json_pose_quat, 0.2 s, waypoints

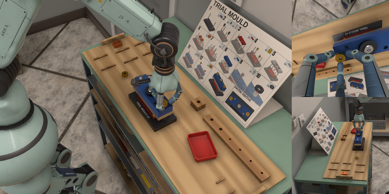R 280 -408 127, 1 -1 -100, 93 36 1, 32, tips 0 -24 146, 21 12 146, -21 12 146. Base. Camera -225 -749 848, 51 42 -75, 62 -79 -2
{"arm": {"position": [0.280, -0.408, 0.127], "rotation": [0.006, 0.564, 0.826, 0.001], "gripper": 0.032, "thumb": [0.000, -0.024, 0.146], "index": [0.021, 0.012, 0.146], "middle": [-0.021, 0.012, 0.146]}, "base": [0.000, 0.000, 0.000]}

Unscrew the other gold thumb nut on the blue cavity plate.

{"arm": {"rotation": [0.001, 0.758, 0.652, 0.000], "gripper": 0.033, "thumb": [0.000, -0.025, 0.146], "middle": [-0.021, 0.013, 0.146]}, "base": [0.000, -0.001, 0.000]}
